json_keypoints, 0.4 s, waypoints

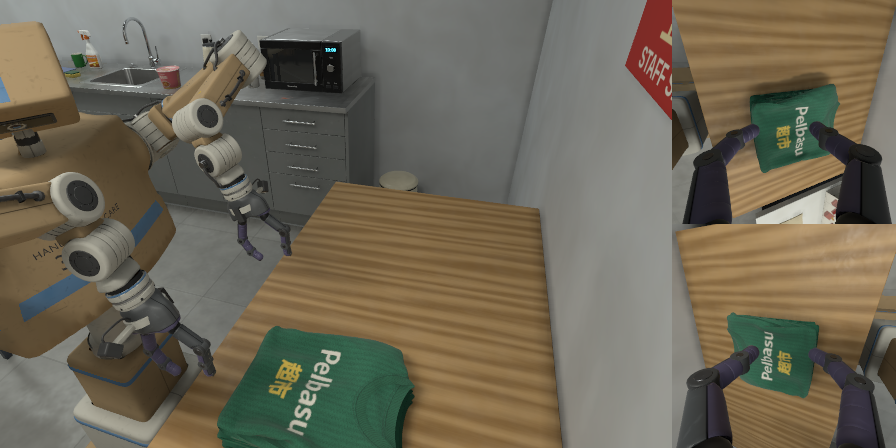R 385 -160 295, 35 0 -94, -94 -1 -35, 58, tips 0 -37 146, 0 37 146. L 381 146 295, 35 0 -94, 94 1 35, 58, tips 0 38 146, 0 -37 146. Base. Camera 756 -476 845, -28 78 -56, 95 32 -4
{"right": {"points": [343.2, -160.2, 407.4, 421.5, -160.2, 308.6, 348.8, -160.7, 281.4], "thumb": [0.0, -37.3, 145.8], "index": [0.0, 36.9, 146.4]}, "left": {"points": [338.4, 145.9, 407.3, 417.5, 146.4, 308.9, 344.4, 145.7, 281.2], "thumb": [0.0, 37.9, 145.7], "index": [0.0, -36.8, 146.3]}, "base": [0.0, 0.0, 0.000]}

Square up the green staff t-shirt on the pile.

{"right": {"points": [354.0, -166.0, 424.3, 431.0, -166.1, 324.5, 357.9, -166.5, 298.3], "thumb": [0.0, -38.0, 145.5], "index": [0.0, 36.8, 146.5]}, "left": {"points": [349.7, 152.1, 424.2, 427.4, 152.1, 324.8, 353.7, 151.4, 298.1], "thumb": [0.0, 38.2, 145.3], "index": [0.0, -37.6, 146.2]}, "base": [-0.1, -0.2, 0.000]}
